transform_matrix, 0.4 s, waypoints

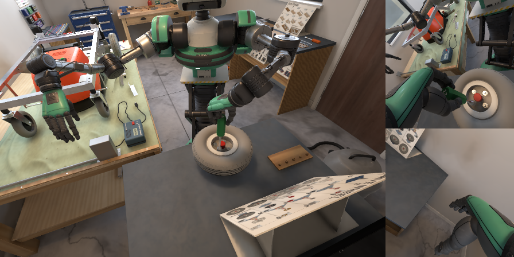R 584 -436 281, 0 0 -100, 89 46 0, 95, tips 15 -8 124, 21 102 126, 4 102 125, -12 103 122, -27 100 104. L 528 80 258, 0 -1 -100, 56 83 0, 23, tips 26 -27 124, 24 -66 126, 5 -64 125, -9 -42 56, -22 -42 51. Base. Camera 1016 50 690, -72 -11 -69, -8 99 -7
right matrix: -0.462 0.887 0.002 0.584 0.887 0.462 0.003 -0.436 0.002 0.003 -1.000 0.281; gripper: 0.095; thumb: 0.015 -0.008 0.124; index: 0.021 0.102 0.126; middle: 0.004 0.102 0.125; ring: -0.012 0.103 0.122; little: -0.027 0.100 0.104
left matrix: -0.831 0.556 0.004 0.528 0.556 0.831 -0.007 0.080 -0.007 -0.004 -1.000 0.258; gripper: 0.023; thumb: 0.026 -0.027 0.124; index: 0.024 -0.066 0.126; middle: 0.005 -0.064 0.125; ring: -0.009 -0.042 0.056; little: -0.022 -0.042 0.051
base: 0.000 0.000 0.000

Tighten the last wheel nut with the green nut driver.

right thumb: 0.015 -0.009 0.124; index: 0.021 0.102 0.125; little: -0.028 0.102 0.104
left matrix: -0.828 0.561 0.003 0.528 0.561 0.828 -0.007 0.080 -0.006 -0.004 -1.000 0.258; gripper: 0.039; thumb: 0.019 -0.018 0.124; index: 0.024 -0.075 0.125; middle: 0.006 -0.075 0.125; ring: -0.009 -0.040 0.060; little: -0.022 -0.041 0.052
